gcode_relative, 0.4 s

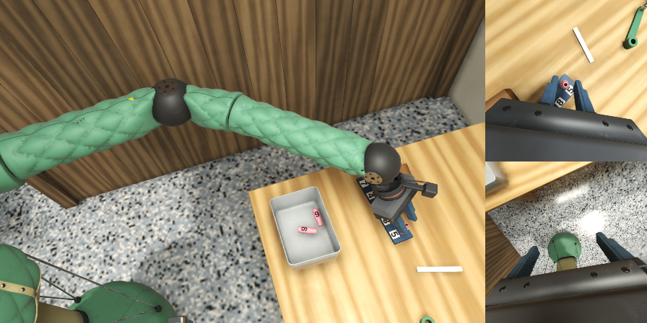R 619 -169 294, 0 0 -100, 0 -100 0, 110. L 1095 85 67, 34 -37 -87, -74 -67 0, 30. Camera 817 -199 956, -9 52 -85, 98 -11 -17

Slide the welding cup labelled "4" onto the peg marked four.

T1 G91 G1 X-0.3 Y-0.2 Z0.2
T2 G91 G1 X0.1 Y0.6 Z-2.6 A0.0 B0.0 C0.0 S6.3
